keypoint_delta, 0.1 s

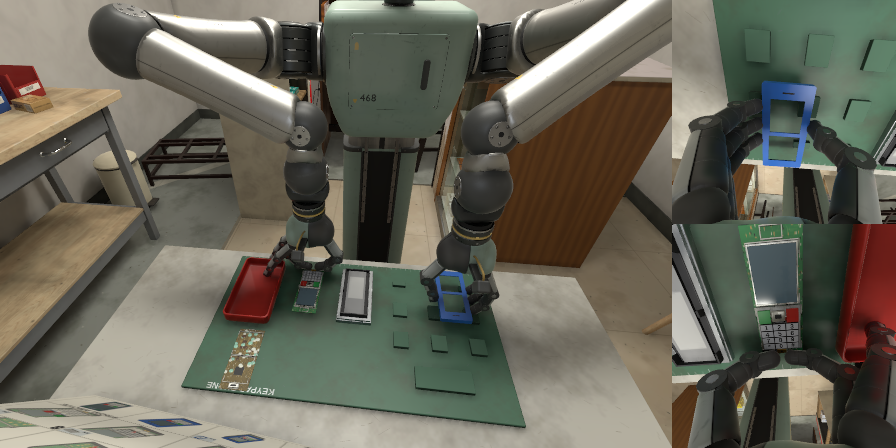R -49 526 519, 0 100 1, -99 0 12, 4, tips 0 -13 129, 23 91 138, 0 8 131, -23 91 138. L 215 499 423, 3 100 -1, -99 3 12, 49, tips 0 36 145, 23 -31 147, 0 -31 147, -23 -31 147. Base. Camera 543, 0 62 79, 100 0 0

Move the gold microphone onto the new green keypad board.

R500498500497500501505500500t500502498i500499500m500496498r500500500 L500500500515500498485501502t500493499i500505499m500505499r500505499 B500500500
